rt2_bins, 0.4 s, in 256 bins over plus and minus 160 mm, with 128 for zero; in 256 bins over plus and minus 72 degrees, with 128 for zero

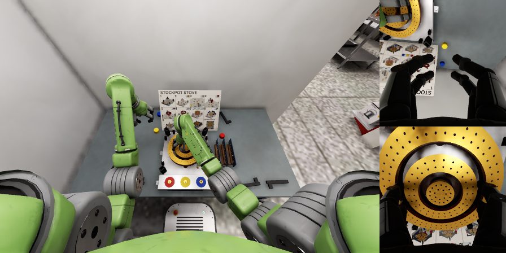R 469 31 96, 0 0 -100, 0 100 0, 126, tips 19 -77 145, 18 70 146, -18 70 146, -18 -77 144. L 524 233 319, 27 1 -96, -7 100 -1, 34, tips 19 25 146, 18 -25 147, -18 -25 147, -18 25 146. Base. Head 0 55. Camera 105 1 842, 57 0 -82, 0 -100 0

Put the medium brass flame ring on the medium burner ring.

0 128 128 141 128 128 128 0 128 130 129 128 132 127 128 132 128 128 130 129 128 128 128 128 128 128 186 128 128 128 128 128 128 128 128 128 128 128 128 128 128 128 128 128
